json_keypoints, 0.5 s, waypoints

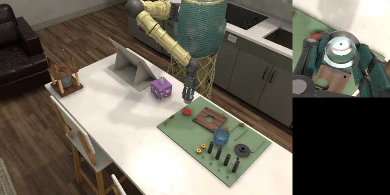R 601 99 124, 0 0 -100, -97 26 0, 53. Base. Camera 1883 282 1250, -69 -26 -67, -36 93 1
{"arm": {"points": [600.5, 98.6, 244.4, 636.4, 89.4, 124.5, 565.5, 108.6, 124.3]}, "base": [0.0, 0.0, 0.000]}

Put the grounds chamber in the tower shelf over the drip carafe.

{"arm": {"points": [693.3, -66.8, 305.2, 717.8, -87.5, 185.2, 669.4, -46.1, 185.1]}}
